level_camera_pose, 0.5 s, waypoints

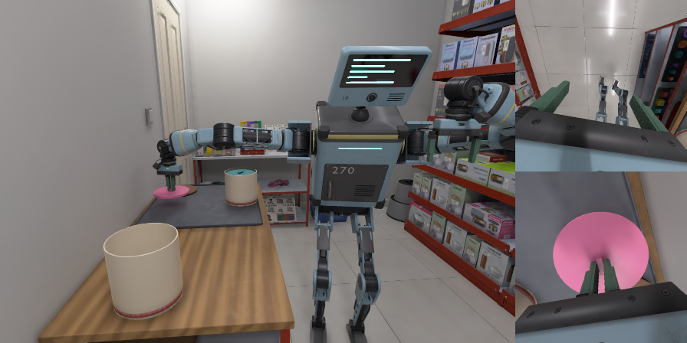R -425 429 1296, -1 100 2, -99 -1 16, 11. L 597 193 848, 0 100 0, -99 0 14, 110. Base. Camera 516, 0 26 97, 100 1 0
R394607574499600502401499516011 L649548462500600500401500514110 B500500500

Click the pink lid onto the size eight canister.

R411585576500600502404500528000
